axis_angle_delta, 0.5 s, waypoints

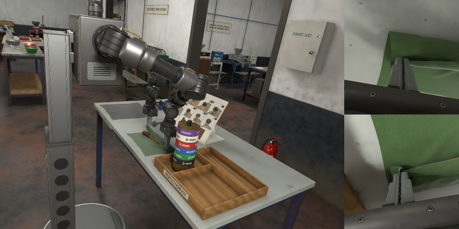R 419 -119 31, 0 0 -100, -6 100 0, 2. L 399 99 68, 0 0 -100, 6 -100 0, 2. Base. Camera -175 -1183 654, 47 82 -34, 88 -45 12

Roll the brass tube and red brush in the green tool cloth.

right position: 0.0 0.0 -0.1; rotation: -0.98 -0.18 -0.09 0.2; gripper: 0.2
left position: -3.1 -1.0 0.7; rotation: 0.98 0.17 0.08 0.2; gripper: 0.2
base: 0.0 0.0 0.0
